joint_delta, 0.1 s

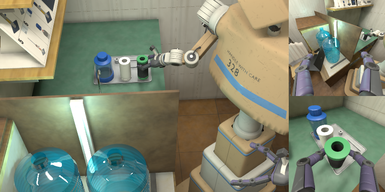R joints -44 22 1 110 57 -41 128, 140 -609 124, 30 -77 -56, -93 -36 0, 51, tips 0 -34 146, 0 34 146. L joints 7 67 25 131 -66 27 170, 337 250 478, 38 -83 -41, -91 -42 1, 126, tips 0 75 146, 0 -74 147. Torso joints 664. Base. Camera 897 595 1463, -35 -56 -75, -83 56 -3

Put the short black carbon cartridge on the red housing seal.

R515501490572528476405485t500523493i500466489
